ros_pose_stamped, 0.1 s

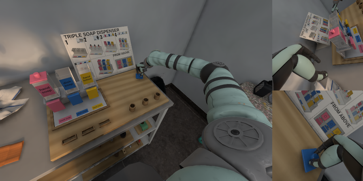R 615 -397 883, 0 0 -100, 99 17 0, 6, tips 13 26 105, 13 53 106, 6 37 62. L 578 261 1148, 1 1 -100, -59 81 0, 17, tips 13 -19 104, 13 -59 106, 6 -37 62. Base. Head -31 41. Camera 130 -43 1368, 55 -39 -74, -51 -86 7
right_pose: {position: {x: 0.6154, y: -0.3974, z: 0.8829}, orientation: {x: -0.643, y: -0.765, z: 0.001, w: 0.001}}
right_gripper: {position: 0.0064}
right_thumb: {thumb_x: 0.0128, thumb_y: 0.0259, thumb_z: 0.1052}
right_index: {index_x: 0.0130, index_y: 0.0532, index_z: 0.1058}
right_middle: {middle_x: 0.0056, middle_y: 0.0366, middle_z: 0.0624}
left_pose: {position: {x: 0.5784, y: 0.2608, z: 1.1482}, orientation: {x: -0.310, y: 0.951, z: 0.001, w: 0.007}}
left_gripper: {position: 0.0165}
left_thumb: {thumb_x: 0.0129, thumb_y: -0.0189, thumb_z: 0.1042}
left_index: {index_x: 0.0130, index_y: -0.0593, index_z: 0.1055}
left_middle: {middle_x: 0.0056, middle_y: -0.0367, middle_z: 0.0620}
base: {forward: 0.0000, left: 0.0000, turn_left: 0.000}
head: {pan: -0.541, tilt: 0.724}

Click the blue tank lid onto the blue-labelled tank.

right_pose: {position: {x: 0.6150, y: -0.3968, z: 0.8900}, orientation: {x: -0.643, y: -0.766, z: 0.001, w: 0.001}}
right_gripper: {position: 0.0000}
right_thumb: {thumb_x: 0.0138, thumb_y: 0.0359, thumb_z: 0.1022}
right_index: {index_x: 0.0140, index_y: 0.0432, index_z: 0.1028}
right_middle: {middle_x: 0.0056, middle_y: 0.0366, middle_z: 0.0594}
left_pose: {position: {x: 0.5789, y: 0.2606, z: 1.1480}, orientation: {x: -0.310, y: 0.951, z: 0.001, w: 0.006}}
left_gripper: {position: 0.0164}
left_thumb: {thumb_x: 0.0127, thumb_y: -0.0190, thumb_z: 0.1042}
left_middle: {middle_x: 0.0056, middle_y: -0.0362, middle_z: 0.0615}
